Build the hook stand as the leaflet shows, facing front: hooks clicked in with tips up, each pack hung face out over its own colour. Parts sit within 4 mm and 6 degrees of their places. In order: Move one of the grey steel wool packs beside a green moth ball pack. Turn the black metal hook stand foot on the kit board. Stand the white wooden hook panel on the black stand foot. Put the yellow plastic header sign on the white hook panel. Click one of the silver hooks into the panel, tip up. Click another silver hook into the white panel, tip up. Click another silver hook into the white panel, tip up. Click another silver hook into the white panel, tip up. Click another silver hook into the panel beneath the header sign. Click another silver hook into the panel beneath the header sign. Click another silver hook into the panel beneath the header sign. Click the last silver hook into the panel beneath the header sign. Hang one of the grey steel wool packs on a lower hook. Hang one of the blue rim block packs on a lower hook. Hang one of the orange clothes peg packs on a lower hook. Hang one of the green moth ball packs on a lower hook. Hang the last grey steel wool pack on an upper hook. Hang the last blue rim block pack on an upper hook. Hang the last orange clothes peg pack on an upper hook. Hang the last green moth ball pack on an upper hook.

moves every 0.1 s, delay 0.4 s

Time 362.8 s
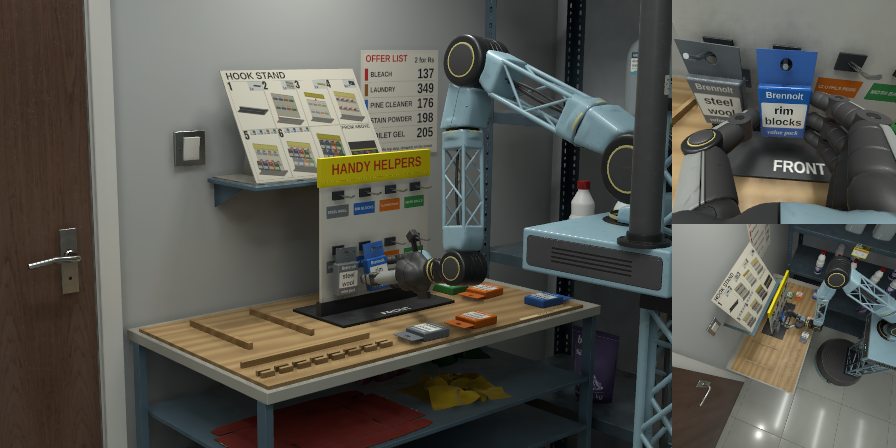C509 R530628846437523574576496565062t500456676i530541678m500541678r470541678e581498811

Rt500499500i500501500m500501500r500501500
hold
Rt500499500i500501500m500501500r500501500
Rt500499500i500502500m500502500r500502500
Rt500497500i500503500m500503500r500503500
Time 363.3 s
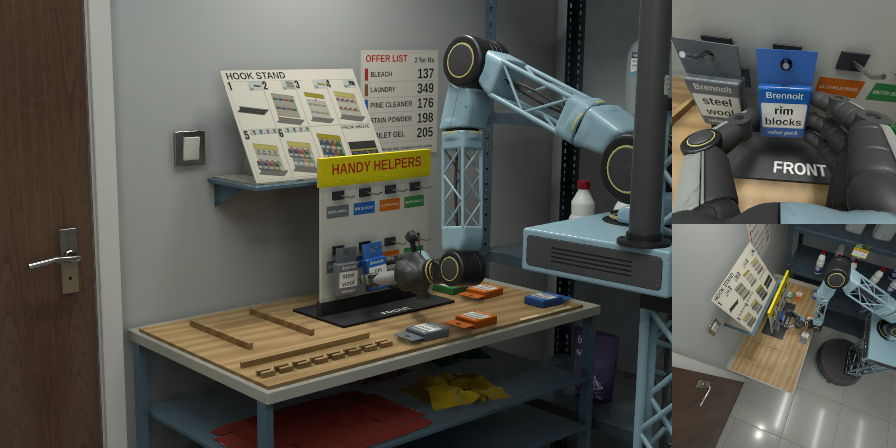C509 R530629846437523574576496565063t500455676i530541678m500542678r470542678e581498811

Ri500503500
Rm500502500r500502500
Rt500499500
Ri500501500m500501500
hold
R501500499
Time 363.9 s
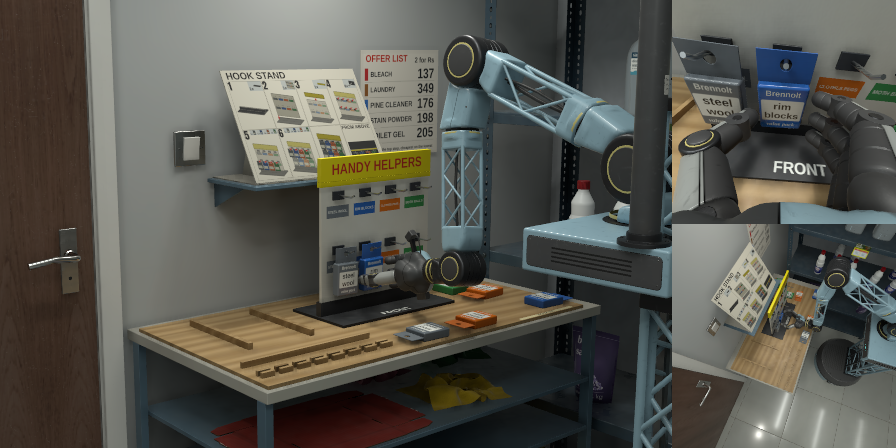C509 R530629846437523574576496565069t500452676i530545678m500545678r470545678e581498811

R503500497
R506500493
R513500485
R519500478499499499500t500498500i500502500m500502500r500502500
R522500479498497493500m500503500r500503500e501487494
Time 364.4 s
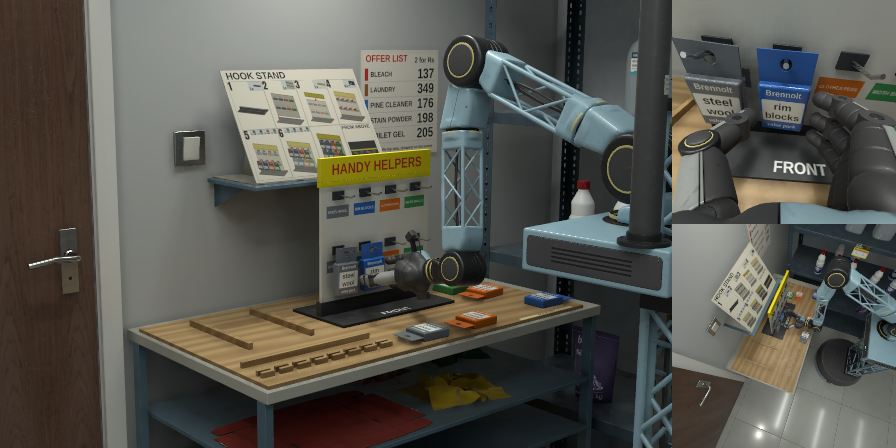C509 R530629846437523574576496565070t500452676i530546678m500545678r470545678e581498811

R522499486497494486500i500502500e504471487
R523499493496490480500e510457482
R526499496495488476500
R530499497495487474500
R533500495495486474500
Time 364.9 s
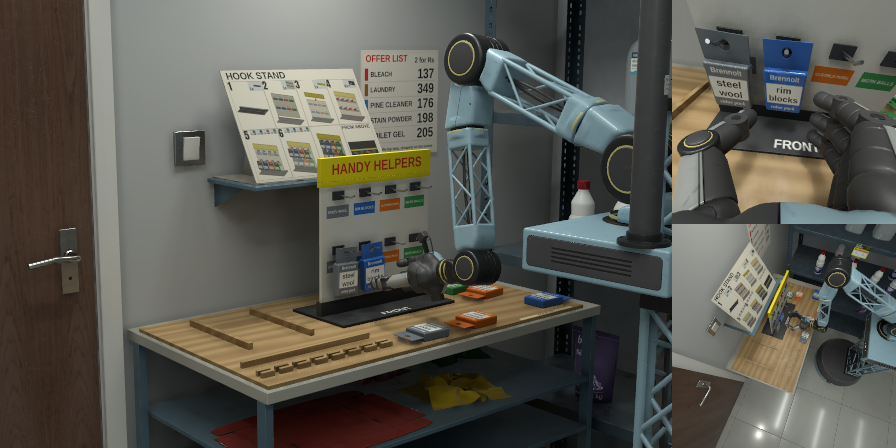C509 R538629838437528572574492567073t500451676i530547678m500547678r470547678e581497811

R536501495495485474500
R538502495495484473500
R538502495496483473500
R537502494496482473500
R535504493495481474500
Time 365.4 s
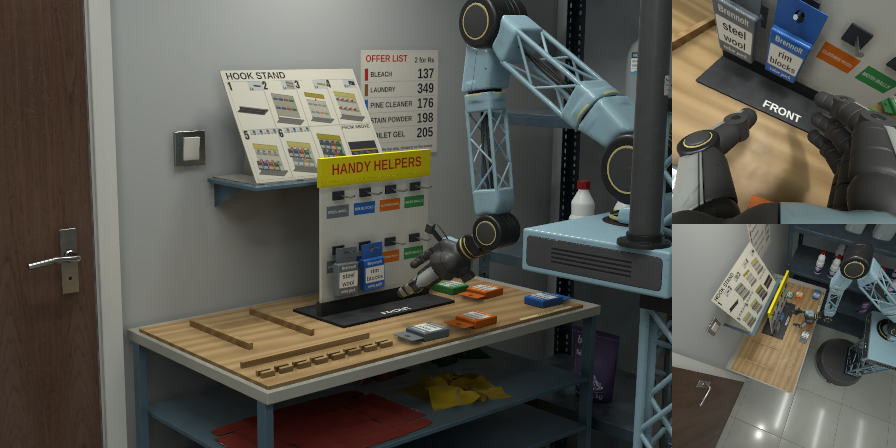C509 R552630835441558556550472582074t500450676i530548678m500548678r470548678e588475801

R533505493494479474500
R531506494494478475500
R527506495494477475500
R522507494494478477500
R518507496494478478500
